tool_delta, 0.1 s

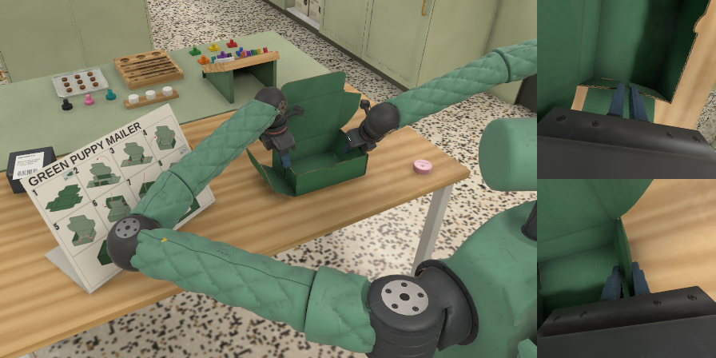R 257 857 1224, -27 82 51, 90 3 43, 20. L 51 836 1125, 21 97 10, 43 0 -90, 10. Base. Camera 910, 0 62 78, 100 0 0

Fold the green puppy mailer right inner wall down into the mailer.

R493503513496498499511 L500500506500500500501
